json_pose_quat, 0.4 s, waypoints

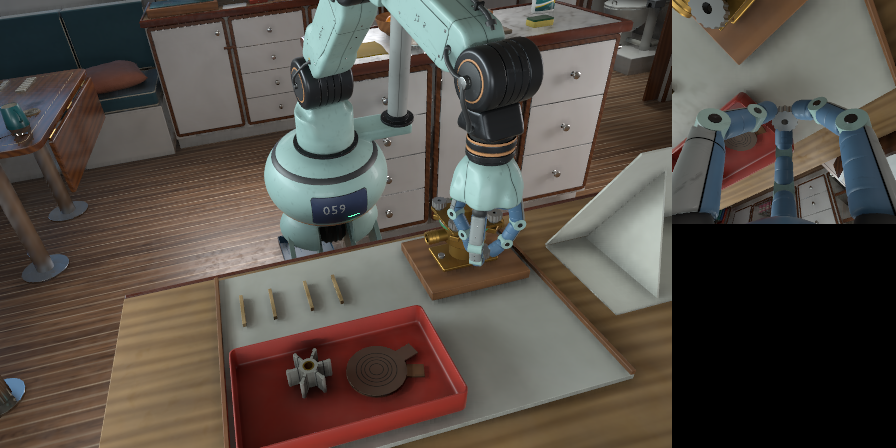R 577 91 152, 0 1 -100, 93 37 1, 18, tips 0 -16 145, 15 8 145, -15 9 146. Base. Camera 1073 -208 593, -81 15 -56, 24 97 -8
{"arm": {"position": [0.577, 0.091, 0.152], "rotation": [0.000, -0.563, -0.826, -0.005], "gripper": 0.018, "thumb": [0.000, -0.016, 0.145], "index": [0.015, 0.008, 0.145], "middle": [-0.015, 0.009, 0.146]}, "base": [0.000, 0.000, 0.000]}

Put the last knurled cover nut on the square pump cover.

{"arm": {"position": [0.541, 0.110, 0.162], "rotation": [0.000, -0.176, -0.984, -0.005], "gripper": 0.004, "thumb": [0.000, -0.005, 0.140], "index": [0.001, 0.001, 0.137], "middle": [0.000, 0.000, 0.137]}, "base": [0.001, 0.000, 0.000]}
